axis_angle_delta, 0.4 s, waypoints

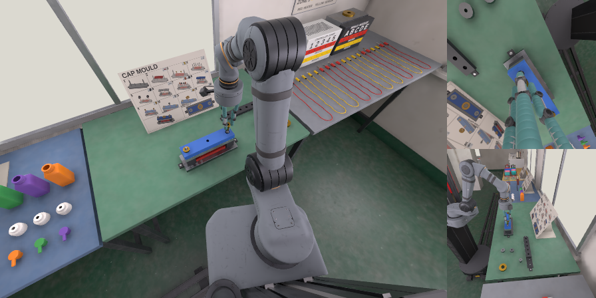R 516 75 160, -1 0 -100, -86 -51 1, 26. Base. Head -8 57. Camera 10 159 743, 54 -7 -84, -13 -99 0

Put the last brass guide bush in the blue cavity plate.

position: 0.0 0.0 -1.0; rotation: -0.05 -0.99 0.15 0.1; gripper: 2.0
